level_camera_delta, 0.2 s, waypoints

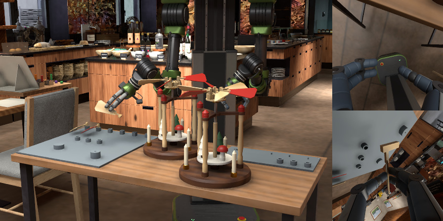R -248 383 1880, -66 54 -53, 22 -54 -81, 0, tips 0 -7 144, 12 7 146, -12 6 147. L 309 430 2023, -9 99 -14, -96 -4 29, 40, tips 0 29 129, 12 -28 131, -12 -28 130. Base. Camera 539, 0 21 98, 100 1 0

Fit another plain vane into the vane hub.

R508469470462518476500t500517491i500487494m500484492 L500500500500500500501t500500500i500500500m500500500 B500500500
